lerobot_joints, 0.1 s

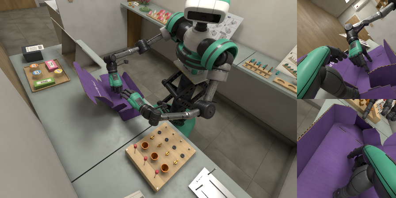R joints 58 18 -43 68 75 -81 -60, 562 -42 835, 1 0 -100, 0 100 0, 61, tips 15 -5 124, 15 98 125, 6 43 74, -10 40 66, -22 39 59. L joints 33 29 -11 84 106 -72 -71, 546 128 923, 18 -66 -73, -19 70 -69, 85, tips 15 0 125, 21 -99 125, 4 -101 125, -12 -101 122, -28 -102 104. Torso joints 236. Base. Camera 779 671 1574, -37 -57 -73, -89 45 11
{"right_j1.pos": 58.5, "right_j2.pos": 17.7, "right_j3.pos": -42.8, "right_j4.pos": 68.0, "right_j5.pos": 74.6, "right_j6.pos": -80.9, "right_j7.pos": -60.0, "right_grip.pos": 64, "right_thumb_x.pos": 15.2, "right_thumb_y.pos": -5.4, "right_thumb_z.pos": 124.4, "right_index_x.pos": 15.1, "right_index_y.pos": 98.2, "right_index_z.pos": 125.5, "right_middle_x.pos": 6.1, "right_middle_y.pos": 43.4, "right_middle_z.pos": 74.0, "right_ring_x.pos": -10.3, "right_ring_y.pos": 40.3, "right_ring_z.pos": 65.6, "right_little_x.pos": -21.6, "right_little_y.pos": 39.5, "right_little_z.pos": 59.4, "left_j1.pos": 32.9, "left_j2.pos": 28.7, "left_j3.pos": -10.5, "left_j4.pos": 84.2, "left_j5.pos": 105.9, "left_j6.pos": -72.1, "left_j7.pos": -70.8, "left_grip.pos": 89, "left_thumb_x.pos": 14.7, "left_thumb_y.pos": 0.2, "left_thumb_z.pos": 124.7, "left_index_x.pos": 21.2, "left_index_y.pos": -98.8, "left_index_z.pos": 125.5, "left_middle_x.pos": 4.3, "left_middle_y.pos": -100.8, "left_middle_z.pos": 125.1, "left_ring_x.pos": -12.1, "left_ring_y.pos": -101.4, "left_ring_z.pos": 121.7, "left_little_x.pos": -28.3, "left_little_y.pos": -101.6, "left_little_z.pos": 103.9, "t1.pos": 236.2, "forward.pos": 0.0, "left.pos": 0.0, "turn_left.pos": 0.0}

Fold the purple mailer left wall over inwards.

{"right_j1.pos": 57.8, "right_j2.pos": 17.5, "right_j3.pos": -43.0, "right_j4.pos": 66.8, "right_j5.pos": 74.5, "right_j6.pos": -80.1, "right_j7.pos": -61.0, "right_grip.pos": 48, "right_thumb_x.pos": 16.1, "right_thumb_y.pos": 7.5, "right_thumb_z.pos": 126.3, "right_index_x.pos": 16.3, "right_index_y.pos": 92.7, "right_index_z.pos": 126.8, "right_middle_x.pos": 6.1, "right_middle_y.pos": 43.5, "right_middle_z.pos": 73.9, "right_ring_x.pos": -10.5, "right_ring_y.pos": 40.4, "right_ring_z.pos": 64.9, "right_little_x.pos": -21.2, "right_little_y.pos": 39.5, "right_little_z.pos": 58.9, "left_j1.pos": 33.4, "left_j2.pos": 28.9, "left_j3.pos": -10.8, "left_j4.pos": 82.7, "left_j5.pos": 105.8, "left_j6.pos": -73.2, "left_j7.pos": -71.6, "left_grip.pos": 82, "left_thumb_x.pos": 14.8, "left_thumb_y.pos": -2.8, "left_thumb_z.pos": 124.7, "left_index_x.pos": 21.3, "left_index_y.pos": -93.8, "left_index_z.pos": 125.5, "left_middle_x.pos": 4.4, "left_middle_y.pos": -95.8, "left_middle_z.pos": 125.1, "left_ring_x.pos": -12.1, "left_ring_y.pos": -96.4, "left_ring_z.pos": 121.7, "left_little_x.pos": -28.3, "left_little_y.pos": -98.3, "left_little_z.pos": 105.5, "t1.pos": 235.5, "forward.pos": 0.0, "left.pos": -0.1, "turn_left.pos": 0.0}
